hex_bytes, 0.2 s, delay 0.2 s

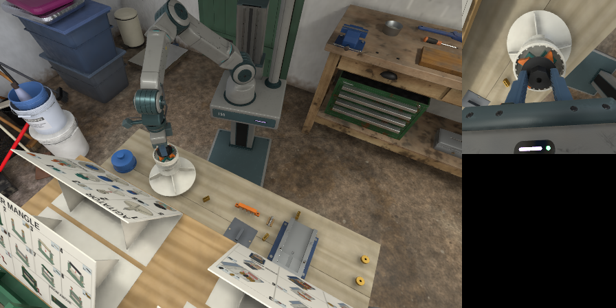R -234 744 565, -1 100 0, -23 0 97, 35. Camera 956, 1 81 59, 100 -2 0

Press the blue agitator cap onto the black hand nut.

84082C75780F8447F594A
